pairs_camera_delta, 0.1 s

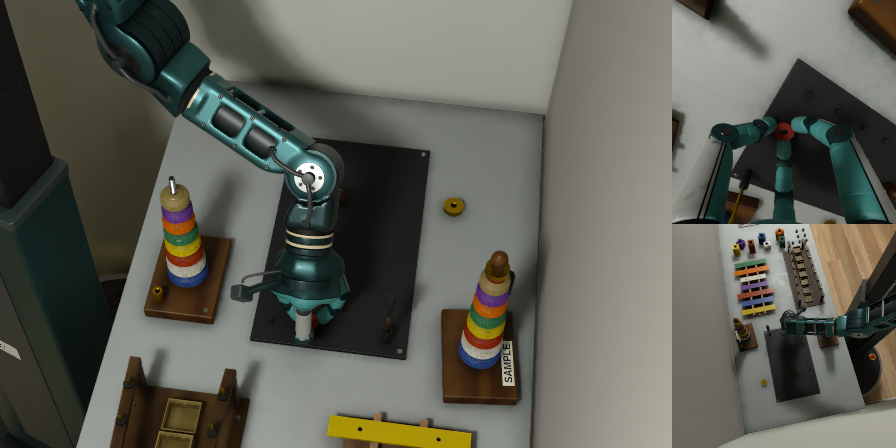R -37 130 1524, -1 59 81, 12 -80 59, 22, tips 0 -19 153, 16 9 153, -17 10 153. Base. Camera 1332, 1 -59 -81

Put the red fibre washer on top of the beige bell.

position x=+0 y=+0 z=+0 grip=-16 thumb thumb_x=+0 thumb_y=+5 thumb_z=-3 index index_x=-8 index_y=-4 index_z=-5 middle middle_x=+8 middle_y=-5 middle_z=-5 | base forward=+0 left=+0 turn_left=+0.0
